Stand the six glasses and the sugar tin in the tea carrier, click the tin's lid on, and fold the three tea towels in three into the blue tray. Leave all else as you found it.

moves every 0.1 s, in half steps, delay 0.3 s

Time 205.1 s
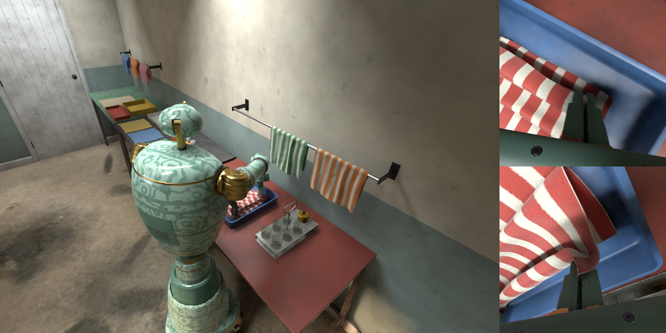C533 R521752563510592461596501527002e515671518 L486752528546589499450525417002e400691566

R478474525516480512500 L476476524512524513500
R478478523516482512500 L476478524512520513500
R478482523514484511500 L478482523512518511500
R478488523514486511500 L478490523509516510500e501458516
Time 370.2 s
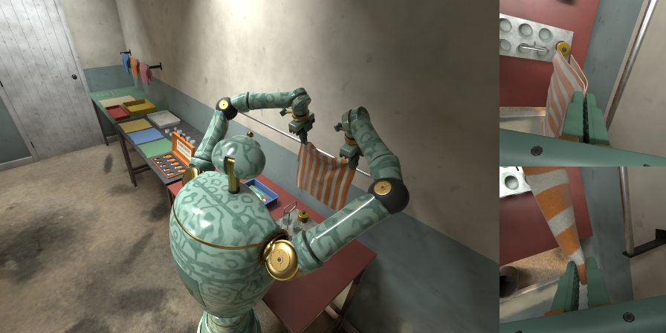C533 R600628454527594521573466559011e586597373 L562627502527594521574466558003e477590500

B501527518
B502538525
B502547530
B502551534
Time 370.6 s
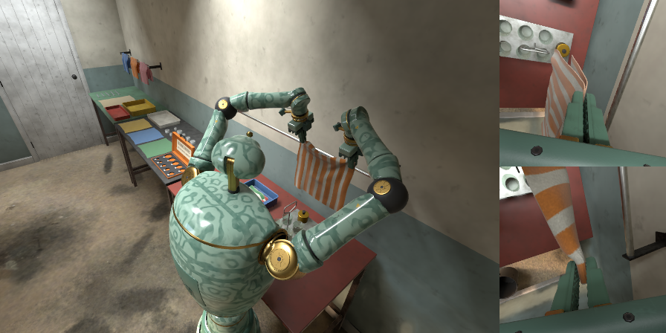C533 R599628457526594522573466559011e585598377 L560627504526594522573466559003e474590502

L498498499 B501552535
B501550533
B502544529
B502535523
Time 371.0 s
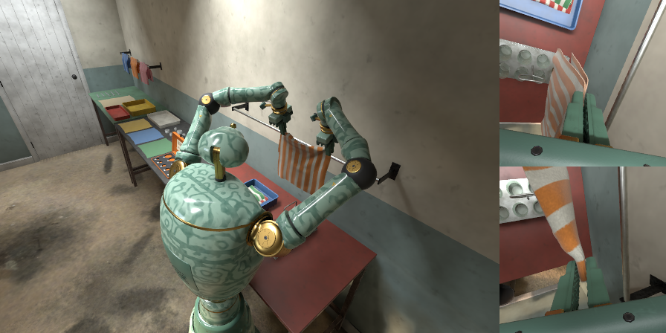C533 R581628483525594524567466566011e575597400 L539627526524594524568466565003e454590516

B501524515
B501512508
B503510508
B507519515
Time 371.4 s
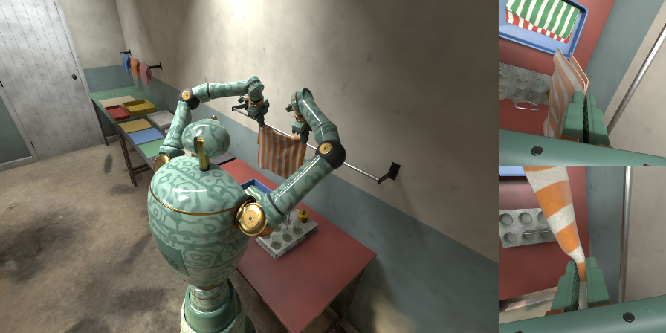C533 R561627506523594525561466571010e563597423 L515627546523594525562466571003e433590527

B513532526
B517544536
B519552542
B520554543
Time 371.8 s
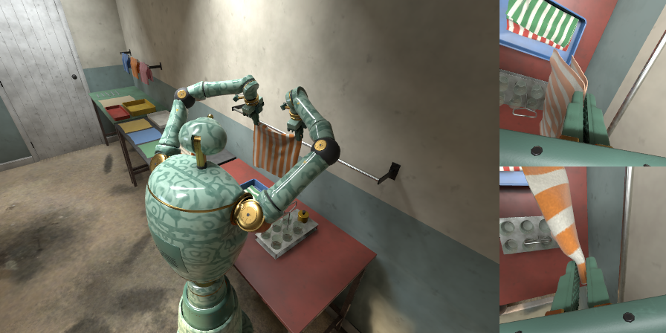C533 R557627512521594527559466573010e559598431 L510627550521594527560466572003e426590532

B520552542
B517545537
B513535529
B509522518
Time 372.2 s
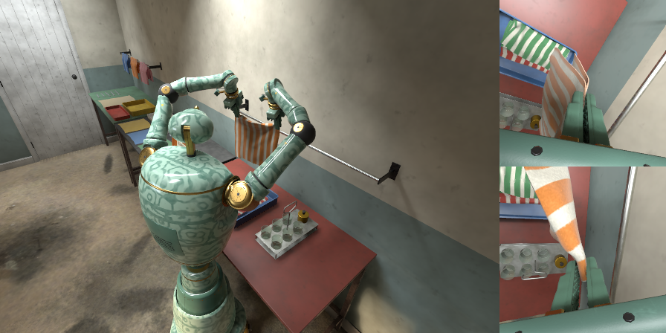C533 R533628545519594528550466580010e547597463 L482627578518594528551466579003e403590547

hold
hold
hold
hold
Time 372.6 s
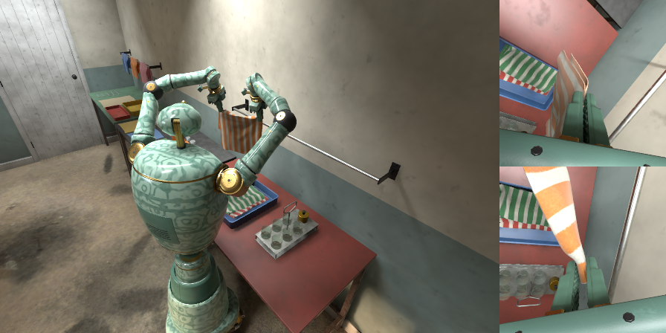C533 R514628566516594530543466584010e536597485 L461627594516594530544466583003e385590556

hold
hold
hold
hold
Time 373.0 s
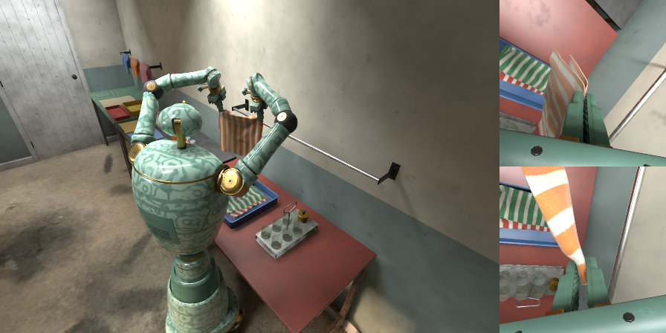C533 R516628565516594530543466583010e536597485 L462627593515594530544466583003e385590557

hold
hold
hold
hold
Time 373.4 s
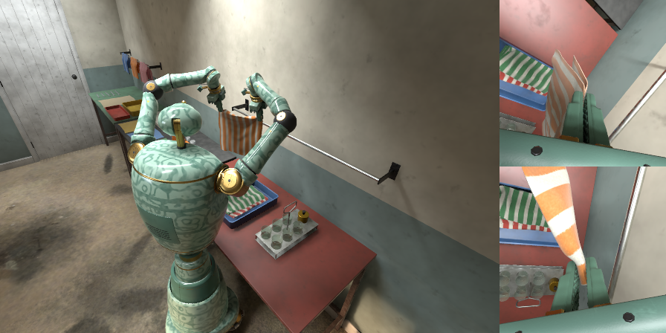C533 R516628565516594530543466584010e536597485 L462627593516594530544466583003e385590557

hold
hold
hold
hold
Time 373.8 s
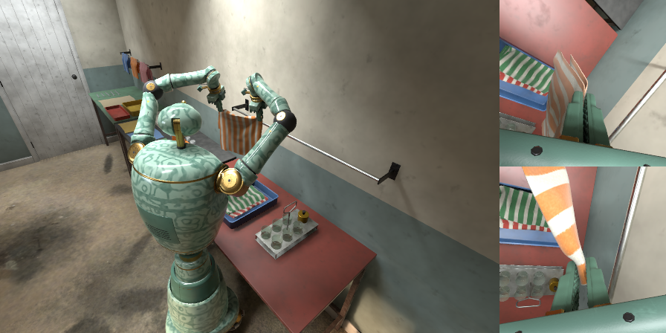C533 R515628565516594530543466584010e536597485 L461627593516594530544466583003e385590557

hold
hold
hold
hold
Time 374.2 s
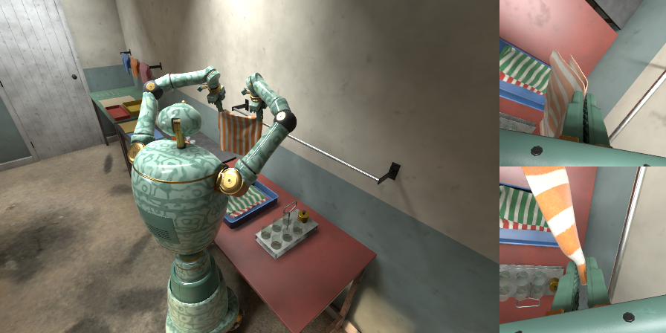C533 R515628565516594530543466584010e536597485 L461627593516594530544466583003e385590557

hold
hold
hold
hold
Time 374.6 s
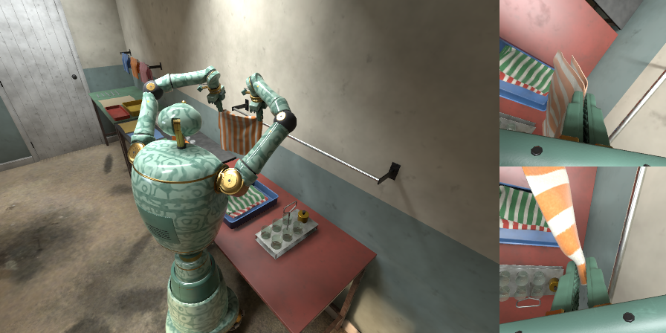C533 R515628565516594530543466584010e536597485 L462627593516594530544466583003e385590557

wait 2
R501502498500498500500 L498502494500498500500
R501506498498496501500 L499508488499496498500
R505514494498492499500 L498514478498492499500
R506522492497488497500 L497520470496488499500
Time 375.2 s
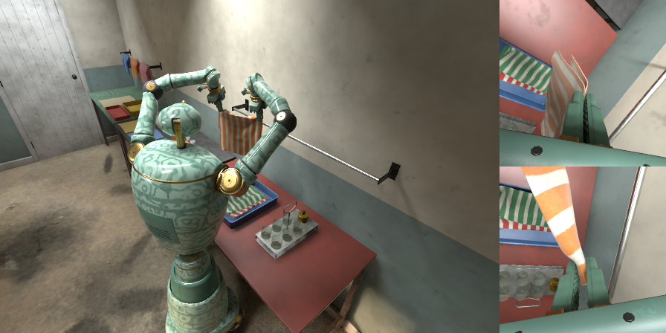C533 R515628565516594530543466584010e536597485 L462627593516594530544466583003e385590557

R508528491495486497500 L497526461495486497500
R509530489493484498500 L498530457495484497500
R509530489495484497500 L497532455493482498500
R509532489495482497500 L497532453493482498500
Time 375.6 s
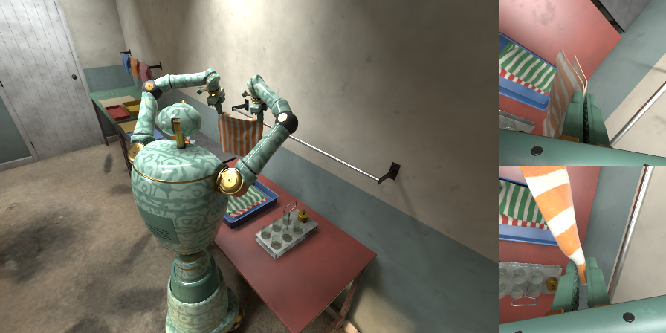C533 R516631565515594530538467586010e538599484 L461630589515594530539467586003e383590557

R509532489493482498500 L497532453494482495500
R508532491493484498500 L499532454494484495500
R506532492495484497500 L499532454493484498500
R506532492495482497500 L501532454493482498500
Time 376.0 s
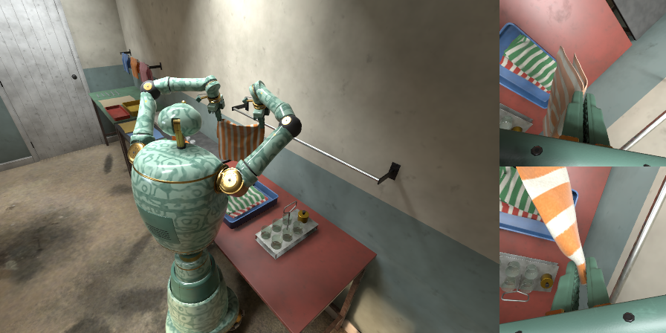C533 R518637563514595528526470592010e541602483 L461637580513595528527470591003e382590557

R507532490495482497500 L503532453493482498500
R507532490495482497500 L503532453495482497500
R506532492493484498500 L503532453495482497500
R507532494493484498500 L504532455493482496500
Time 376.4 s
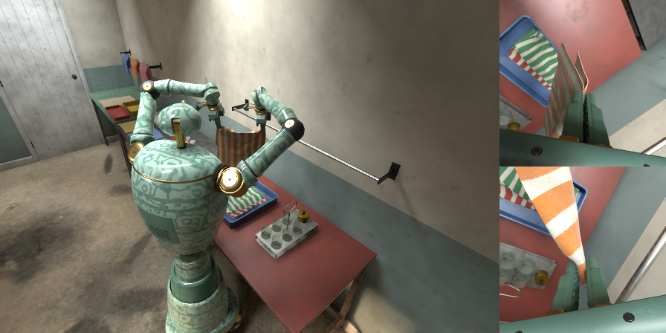C533 R520645561512596525514473595010e544605482 L460644571512596525514473595003e382590557

R507532494495482497500 L506532457493484496500
R507532494495482497500 L508532456495484497500
R507532494495482497500 L510534455495482497500
R507532494495482497500 L510532455493482498500e524502497
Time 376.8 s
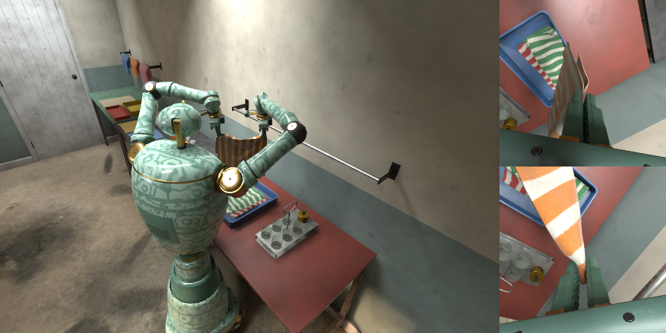C533 R522652559511597522501477597010e547608482 L461651561511597523501477597003e384591558

R507534494493482498500 L510532457493482496500
R507534496493484498500 L512532457494482495500
R508532498495484497500 L515534458495482497500
R508532498495482497500 L517534459495482497500
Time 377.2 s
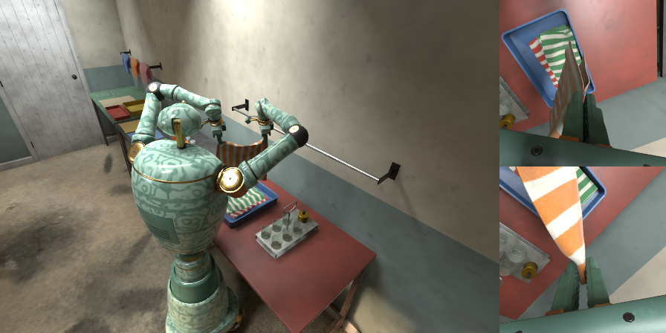C533 R523659559510597521487481597010e549611481 L463659552510597520488481597003e389592558

R510534499495482497500 L520534461493482496500
R511534501495482497500 L523534464493482496500
R511534501495482497500 L525534464495482497500
R511532501493482496500 L527532463494482495500
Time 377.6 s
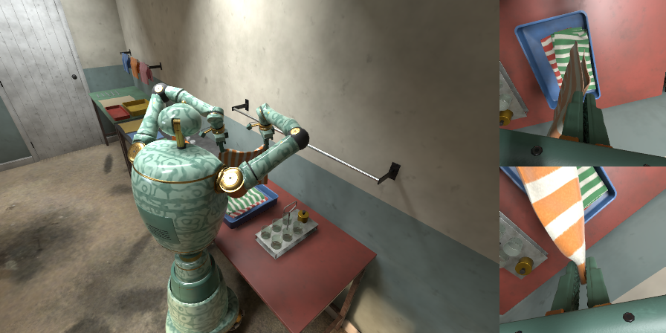C533 R525666558509598517474485596010e550614482 L466666543509598518474485595003e396593557

R513532500494482495500 L527534463494482495500
R511534501495482497500 L526534467494482495500
R509534502495482497500 L528534469495482497500
R509532504495482497500 L530532468493482498500
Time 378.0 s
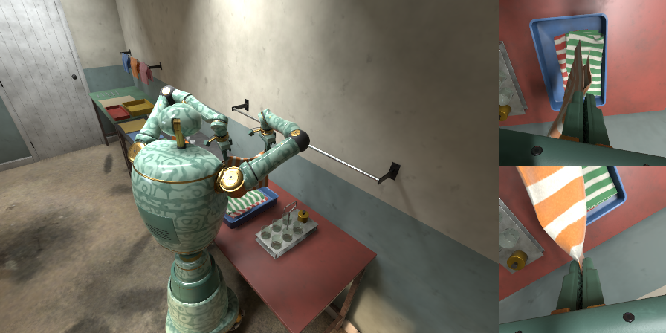C533 R528673558510599514462490592003e551617483 L472673535509598515461490592003e404596557

R511532501495482497500 L530534468493482496500
R511532501495482497500 L529532471494482495500
R509528502495484497500 L526528474497484497500
R506524500495486497500 L524524476497488497500
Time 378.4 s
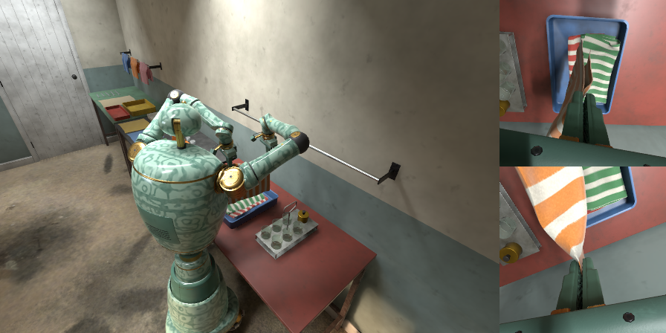C533 R530681559510599512450495586003e552620485 L478681528509599512449495586003e414600555

R504518501497490497500 L518518482497492497500
R502512499498494499500 L509510489498494499500
R500504500 L503504495
R500500500500498500500
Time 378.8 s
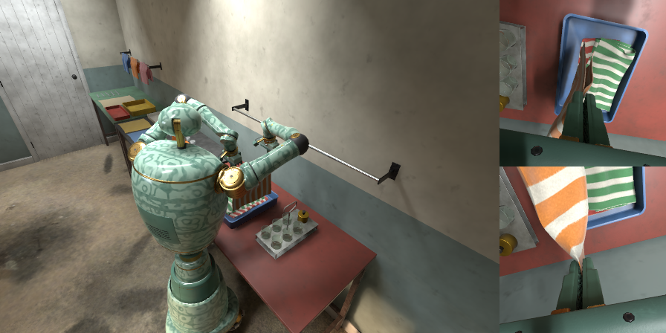C533 R532687559511599509440499580003e552623487 L484687523510599510440498580003e421604553

L499500498499500498500
hold
R498498499
hold
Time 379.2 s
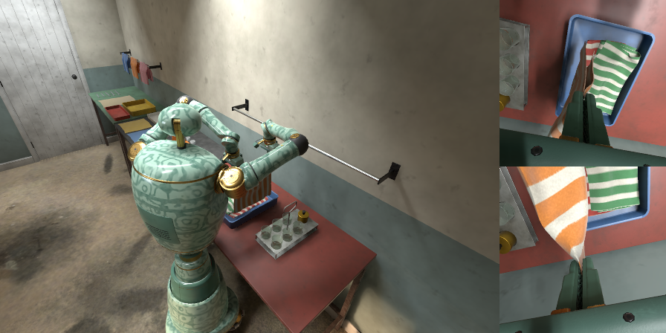C533 R533689560511599509437500578003e552623487 L485689522510599509437500578003e423606552

hold
hold
L501498502
hold
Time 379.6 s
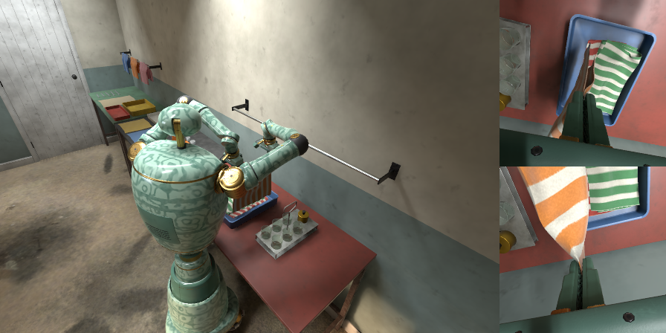C533 R532689560511599509437500578003e552623487 L485689521511599508438500578003e423606553

L498500501
hold
hold
hold
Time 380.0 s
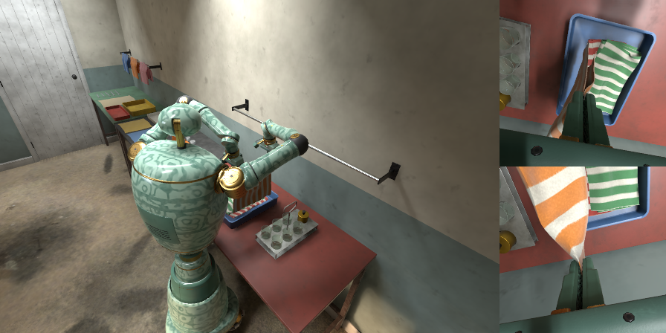C533 R532689560511599509437500578003e552623487 L485689522511599508437500578003e423606553

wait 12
R500502500 L499502498
R500508500 L499506498
R498518501 L499514498
R498526501 L498518501
R498530501 L498522501
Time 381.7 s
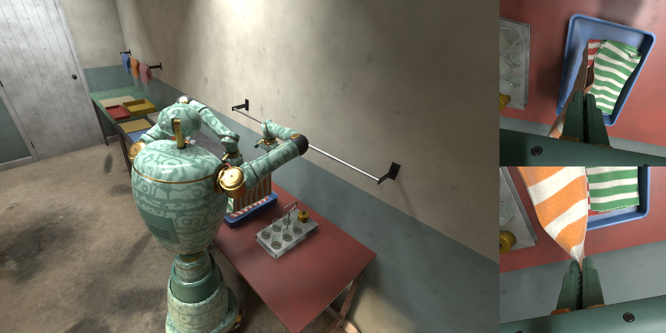C533 R532689560511599509437500578003e552623487 L485689522511599508437500578003e423606553

R498532501 L500524500
R498530501 L499524498
R498530501 L496524501
R495528506 L493522506
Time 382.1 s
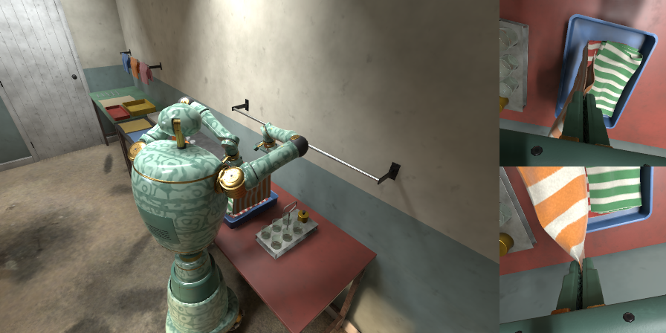C533 R532694560511599509437500578003e552626488 L485693522511599508437500578003e424608553

R491528511 L490522509
R486524515 L487522514
R484522517 L484522517e495502506
R484520517 L482520518501498502500e495502506
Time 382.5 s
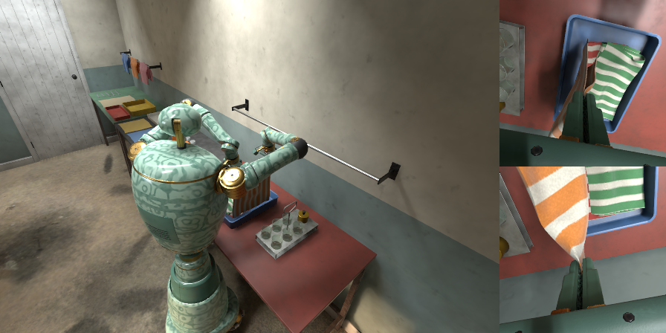C533 R532701561511599509437500578003e552629490 L485698522511599509437500578003e425610554

R484520517 L482520518
R485520519 L482520518500500500500
R483520520 L483520520
R483520520 L483520520
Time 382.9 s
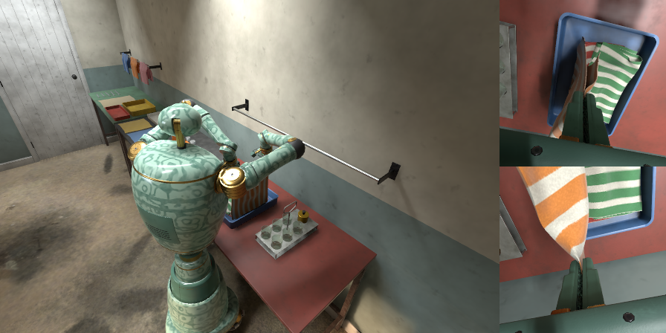C533 R529706564511599508437500578003e550632495 L482703526511599509437500578003e424611556

R483518520 L483520520
R483518520 L483518520
R483518520 L481518520
R483518522 L481516520
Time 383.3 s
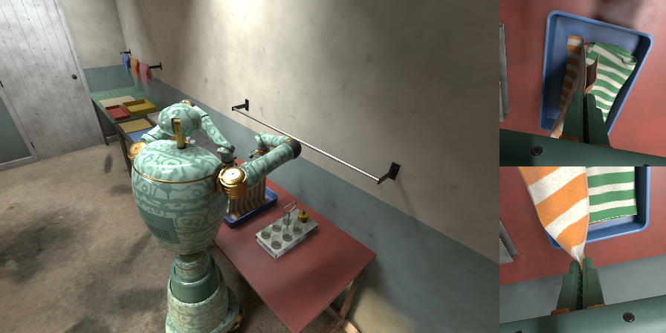C533 R526711568511599508437500578003e547635500 L478707530511599509437500578003e422613559

R483518520 L483516520
R482516518 L482518518
R486514517 L484516515
R489510514 L487510512
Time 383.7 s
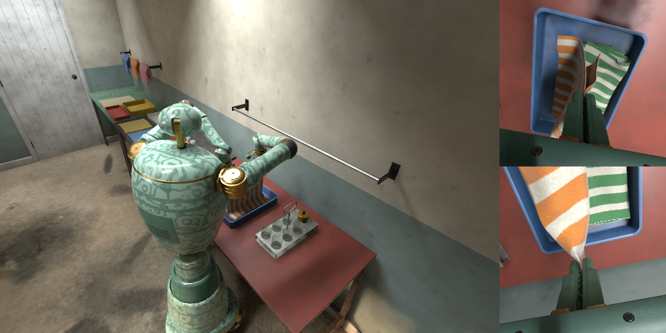C533 R522715573511599508437500578003e544638505 L475711535511599509437500578003e419615562

R492506509 L492506509
hold
hold
R499500498 L500500500
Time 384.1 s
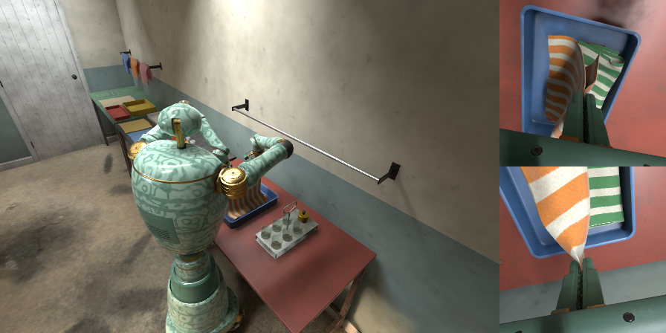C533 R519718577511599508437500578003e541641508 L472715538511599509437500578003e417616564

hold
hold
hold
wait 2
R497500503 L497500503
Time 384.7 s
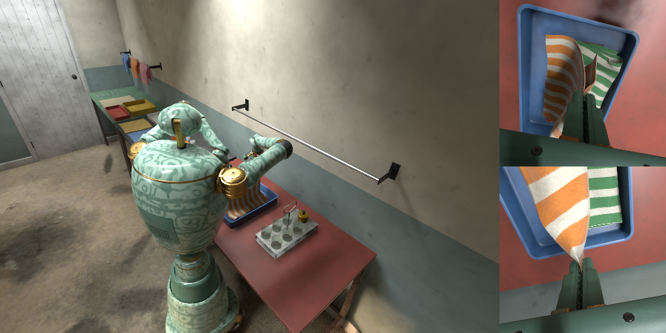C533 R519719577511599509437500578003e540641509 L471715539511599509437500578003e417616565

R492502509 L492504509
R486504515 L486508515
R483504520 L482512518
R481504522 L481512520
R481504522 L480512523
R481504522 L480512523
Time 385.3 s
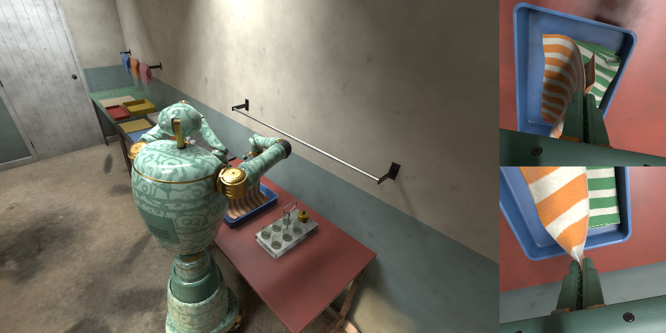C533 R517719579511599509437500578003e539642510 L470716541511599509437500578003e416617566

R480506523 L480512523
R480506525 L480510523
R480504525 L480510523
R480504523 L481510522
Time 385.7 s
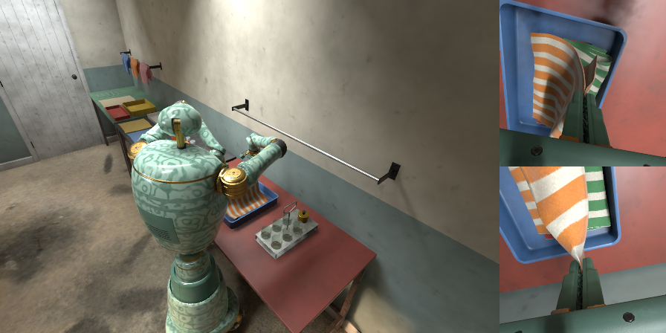C533 R513720584511599508437500578003e534643515 L466719546511599509437500578003e412618568

R482508518 L483510520
R492512509 L490512509
R500516500 L499516498
R508520491 L507518490
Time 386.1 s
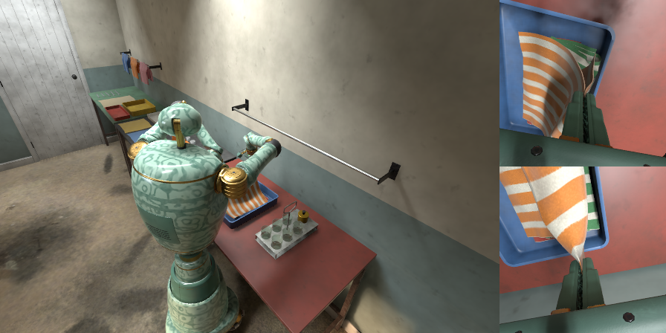C533 R509722589511599509437500578003e528646519 L462722551511599509437500578003e408619571

R512524484 L511520486
R513524481 L512522484e527514492
R511524482 L513522481
R513520481 L515518481
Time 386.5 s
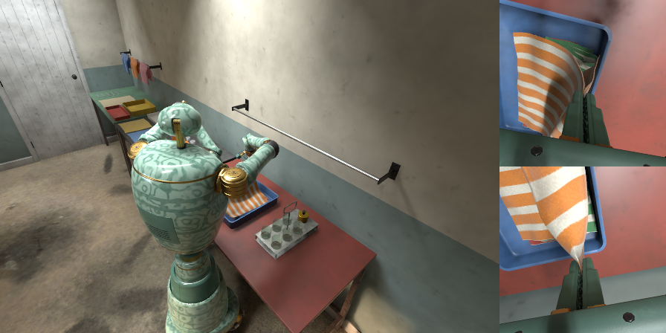C533 R509725590511599509437500578003e527648520 L461725551511599509437500578003e409621572

R515516479 L517512480
R516510477 L516508477
R518508476 L517506474
R520506475 L519504473
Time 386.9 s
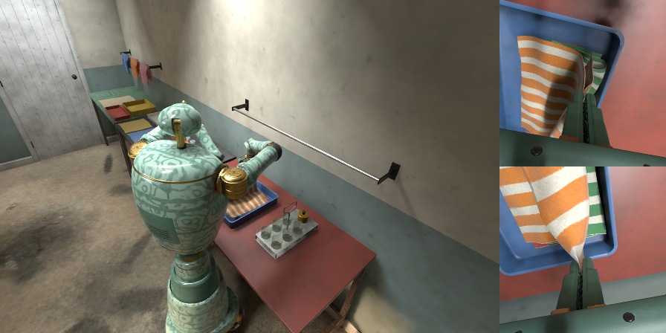C533 R511730586511599509437500578003e530650517 L464730548511599509437500578003e414625570

R519504473 L522502475
R519504473 L522502475
R517504474 L519504473
R518508476 L519508473
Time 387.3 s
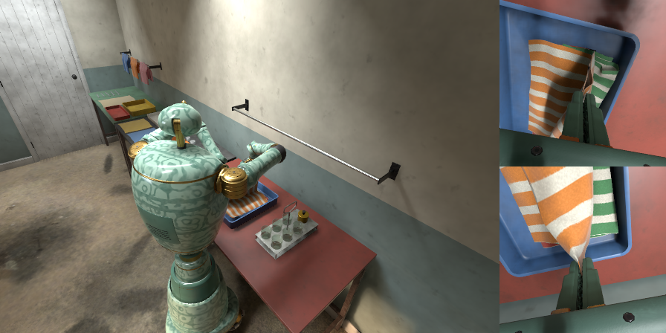C533 R515733581511599509437500578003e535650514 L468731543511599509437500578003e419627568

R519510478 L519510478
R517514478 L517514478
R515516479 L517516478e512534499
R515518479 L517518478e509546504
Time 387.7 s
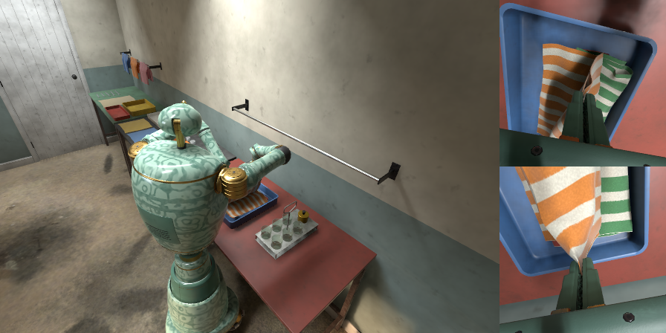C533 R519734576511599509437500578003e540650510 L472732537511599509437500578003e424629565

R515516479 L515518479e506542505
R510510485 L512512484e510530497
R507508488 L507510488
R503504495 L505504494
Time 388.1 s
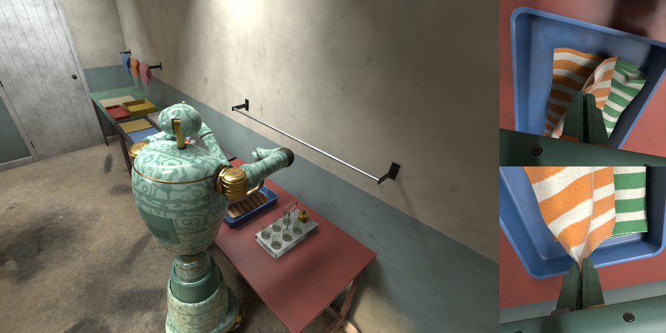C533 R523738572511599509437500578003e543651506 L476736533510599509437500578003e427636564

hold
hold
hold
R501500498 L501502498
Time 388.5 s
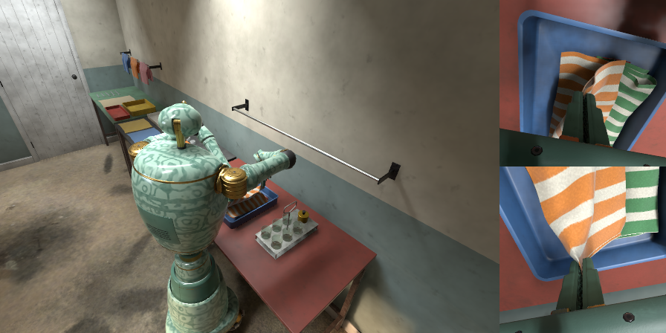C533 R525739569511599509437500578003e545652505 L478738530511599509437500578003e429640564

R503504495502500501500 L503504495502502501500e502510499
R506508492503500503500 L505508490503502503500e510518493
R507510490506500505500 L509512487505500503500e517522487
R509514487506500505500 L511516486506500505500e520526484
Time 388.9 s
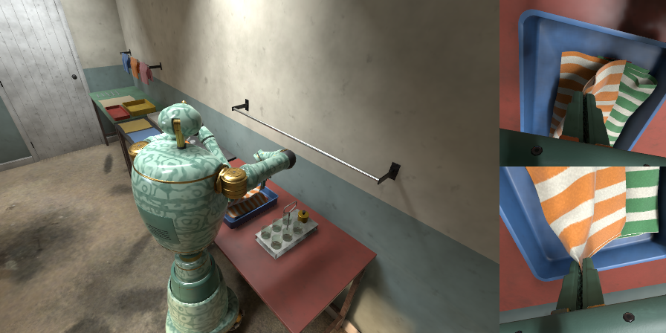C533 R525740569511599509437500578003e545652505 L478739530511599509437500578003e429640564

R509514487506500505500 L511514486507500504500e518524484
R509514487506500505500 L510516485507500504500e520524482
R508512485508500506500 L510516485507500504500e522524477
R510514485508500506500 L511516486506500505500e519524480
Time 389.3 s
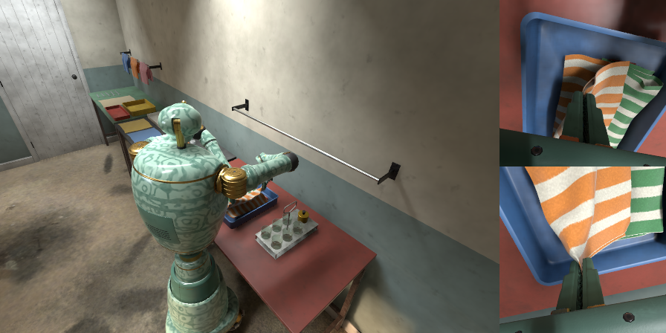C533 R527742567508599512437495578003e547654501 L480741528507599512438495578003e432644561

R511516486508500506500 L511516486506500505500e517524480
R507518490506500505500 L509518487508500506500e517526478
R506518492506500505500 L507520490508500506500e516526477
R504518493508500506500 L505520490508500506500e513530480
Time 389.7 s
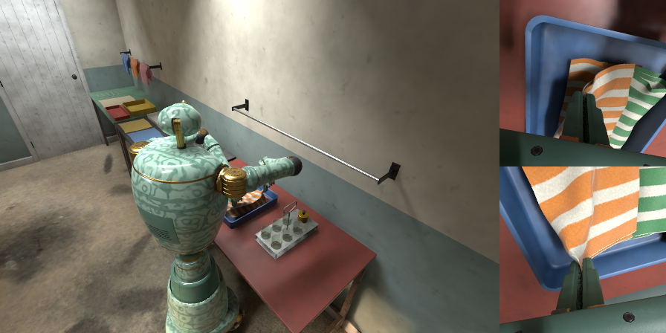C533 R529746564504598518438488577003e551656496 L483745525504598517438489578003e436650557

R504518493508500506500 L507520490507500504500e509538483
R504518493508500506500 L507522490507500504500e504550484
R505518494508500506500 L506522492508500506500e498558486
R503520495508500506500 L506522492507500504500e495560485
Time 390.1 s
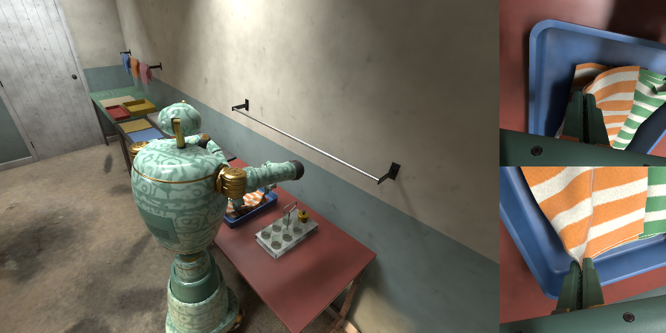C533 R530750562500597522438482577003e553659492 L484749523500598522439482577003e439656553

R503520495506500505500 L504522493507500504500e494556485
R503518495505500503500 L503522495e494548485
R501516498505500503500 L501520496505500503500e494540487
R500512500 L499516498e495528489
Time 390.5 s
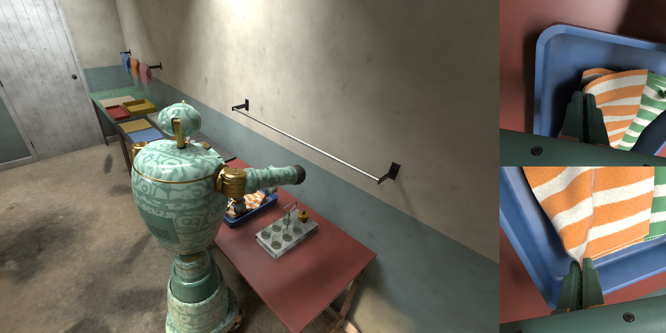C533 R531754561496596527439476576003e555663488 L486754521496596527439476576003e439667549

R500508500502500501500 L499510498502500501500e498518492
R498502501 L500504500e499508496
hold
hold
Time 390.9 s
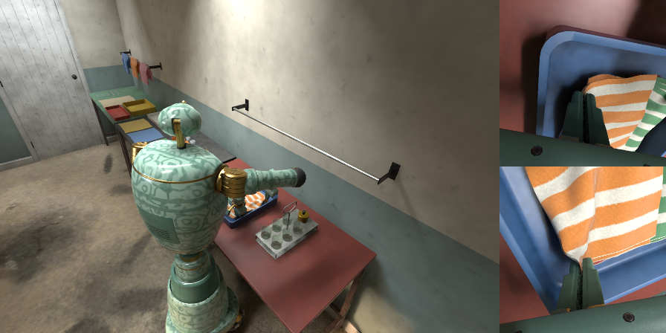C533 R532757561494595530440473575003e555665487 L486758521494595530440473575003e438676547

R499500498
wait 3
R500498500500500500510 L500498500500500500510
R500498500498500501508 L500498500500500500508
hold
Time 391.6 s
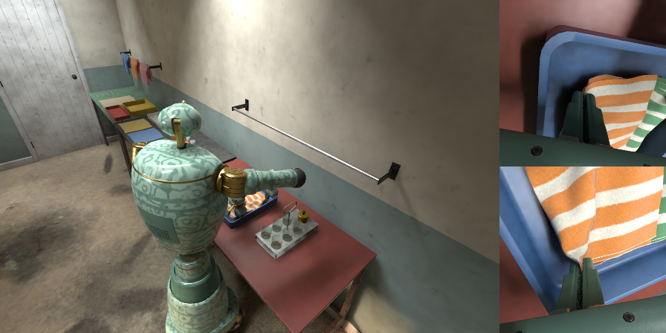C533 R531758561494595530440472575003e555666486 L486758520494595530440473575003e438677546

R498496501500500500503 L498498501500500500506
hold
R499496498500500500505 L500496500
R501494498 L501494498
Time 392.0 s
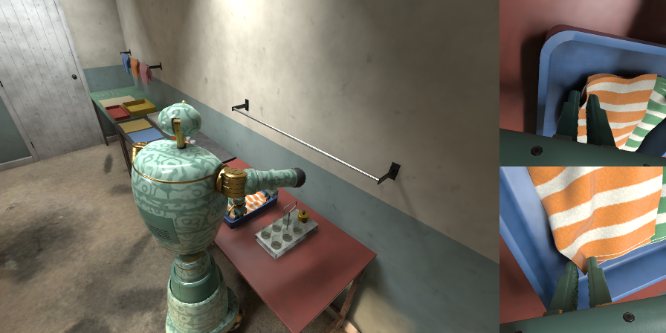C533 R531758561494595530440473575013e555666487 L486758521494595530440473575011e438677546

R501490498 L501490498501500502503
R501482498 L501482498
R503476495501500502503 L503476495500500500500e501492504
R505474494 L503474495e499494504
